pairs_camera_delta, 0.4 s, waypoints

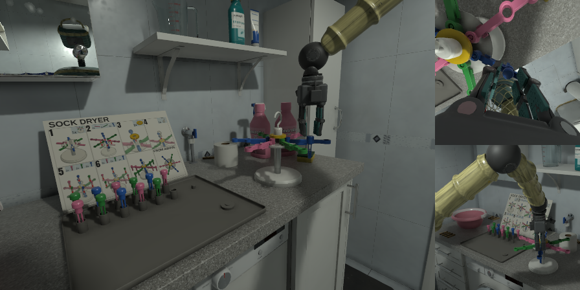R 314 -52 720, 6 97 22, 99 -3 -15, 32. Base. Camera 307, -5 -97 -22

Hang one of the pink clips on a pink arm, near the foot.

position x=-69 y=-11 z=-33 rotation rx=+0.1 ry=-0.4 rz=+0.2 | base forward=+0 left=+0 turn_left=+0.0
